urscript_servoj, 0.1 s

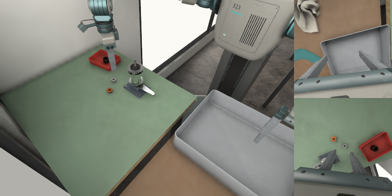R joints 101 51 -96 99 -83 91 -108, 616 -329 966, 0 0 -100, -42 -91 0, 54. L joints 106 61 -92 110 -78 98 -130, 542 364 1022, 0 0 -100, 0 -100 0, 128. Torso joints 646. Base. Camera 927 256 1459, -44 -49 -75, -74 67 -1
servoj([1.7630, 0.8953, -1.6772, 1.7199, -1.4450, 1.5953, -1.8832]) # right
rq_move(147) # right
servoj([1.8518, 1.0613, -1.6063, 1.9179, -1.3699, 1.7181, -2.2719]) # left
rq_move(0) # left
set_torso([0.646])
set_base([0.000, 0.000, 0.0000])

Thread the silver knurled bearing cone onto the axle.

servoj([1.6774, 0.9095, -1.7237, 1.7133, -1.5213, 1.4907, -1.9056]) # right
servoj([1.8506, 1.0619, -1.6070, 1.9189, -1.3711, 1.7169, -2.2718]) # left
set_torso([0.647])
